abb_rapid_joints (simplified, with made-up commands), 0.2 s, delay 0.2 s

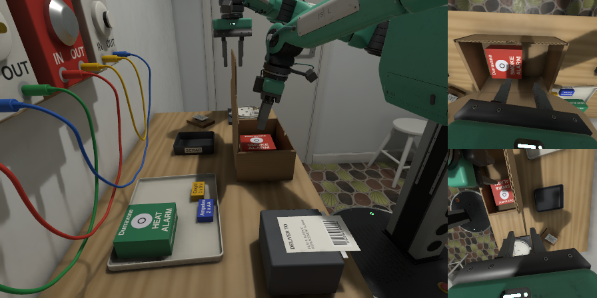R joints 107 29 -91 77 -74 95 -31, 673 -147 1105, 1 9 -100, 99 -16 0, 34. L joints 117 17 -120 94 103 -62 53, 633 34 978, 23 -3 -97, 30 95 4, 48. Torso joints 580. Base. Camera 838 644 1245, -14 -86 -48, -98 18 -3
T_ROB_R: MoveAbsJ [107.3,29.1,-91.4,77.5,-74.0,95.4,-30.9], v10, fine, tool0;
T_ROB_R: g_MoveTo 34.1;
T_ROB_L: MoveAbsJ [117.0,17.3,-119.7,94.4,102.9,-62.1,53.2], v10, fine, tool0;
T_ROB_L: g_MoveTo 47.7;
Set_torso [580.2];
Set_base [0.0,0.0,0.0];

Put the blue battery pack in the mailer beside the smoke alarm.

T_ROB_L: MoveAbsJ [115.9,29.8,-118.6,92.3,105.5,-69.0,10.2], v400, fine, tool0;
Set_base [0.0,-0.1,0.0];
